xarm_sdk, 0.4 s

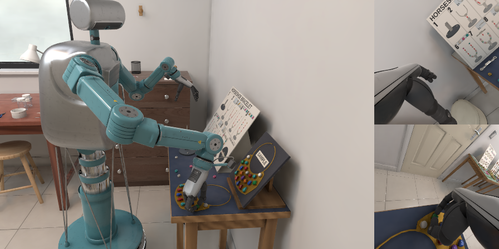R 457 -484 3, 10 9 -99, -73 -67 -13, 2, tips 18 34 106, 19 57 108, 6 44 63. L 479 279 158, 0 0 -100, -100 0 0, 96, tips 15 12 123, 21 -106 124, 4 -106 125. Base. Camera 360 -1212 581, 8 93 -36, 100 -8 2
right.set_servo_cartesian([457.4, -484.3, 2.7, -172.4, -0.3, -47.7])
right.set_gripper_position(18)
right.move_thumb(17.8, 33.7, 106.5)
right.move_index(18.9, 57.4, 108.2)
right.move_middle(6.1, 44.1, 63.4)
left.set_servo_cartesian([479.2, 278.9, 158.1, -179.9, 0.0, -90.0])
left.set_gripper_position(850)
left.move_thumb(15.1, 12.0, 123.1)
left.move_index(21.2, -105.6, 124.3)
left.move_middle(4.1, -106.2, 125.3)
base.move(0.0, 0.0, 0.0)

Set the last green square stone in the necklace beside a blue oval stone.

right.set_servo_cartesian([457.3, -484.3, 10.5, -172.4, -0.3, -47.7])
right.set_gripper_position(47)
right.move_thumb(17.6, 30.9, 106.7)
right.move_index(18.6, 60.0, 108.2)
right.move_middle(6.1, 44.1, 64.0)
left.set_servo_cartesian([479.4, 278.8, 158.1, -179.9, 0.0, -90.0])
